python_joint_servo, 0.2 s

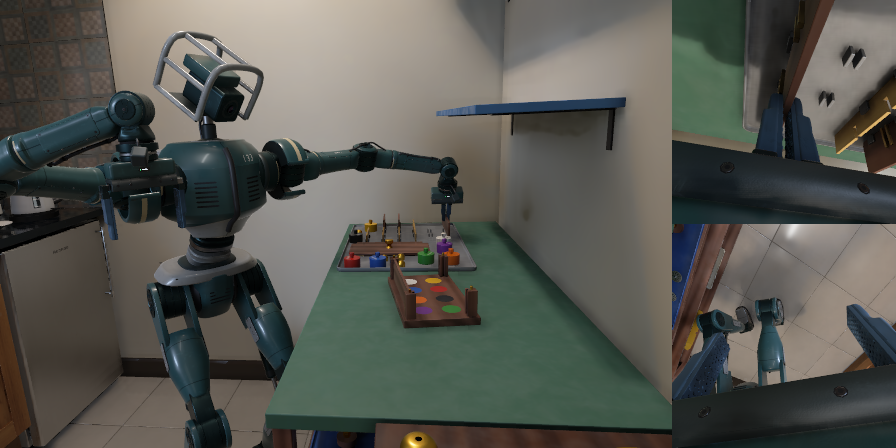R joints 114 63 -86 114 -69 108 -125, 372 -272 270, 0 0 -100, 0 -100 0, 110. L joints 72 98 -90 45 82 -76 86, 130 846 72, -27 27 -93, -70 -71 0, 5. Torso joints 315. Base. Camera 1240 -488 443, -78 58 -22, 60 80 -5
right.servo_j([1.995, 1.091, -1.503, 1.991, -1.196, 1.887, -2.173])
right.gripper.move(0.110)
left.servo_j([1.248, 1.703, -1.572, 0.778, 1.439, -1.331, 1.503])
left.gripper.move(0.005)
torso.move(0.315)
base.move(0.000, 0.000, 0.000)

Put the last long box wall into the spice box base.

left.servo_j([1.267, 1.747, -1.439, 0.866, 1.331, -1.440, 1.482])
left.gripper.move(0.000)
